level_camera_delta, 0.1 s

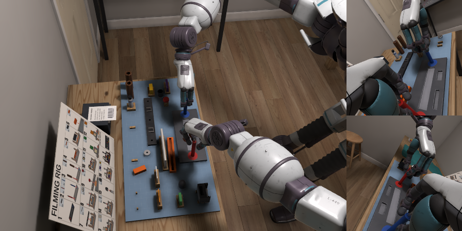R 68 1053 890, -1 100 -8, -3 -8 -100, 17, tips 22 39 153, 34 77 154, 9 77 154. L 98 1050 676, -5 100 6, 73 8 -68, 17, tips 22 -39 154, 34 -76 155, 9 -77 155. Base. Camera 1167, 1 79 61, 100 -1 0

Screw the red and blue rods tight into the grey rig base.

R499499497500472499501t500500500i500500500m500500500 L499499499499472501499t500500500m500499499
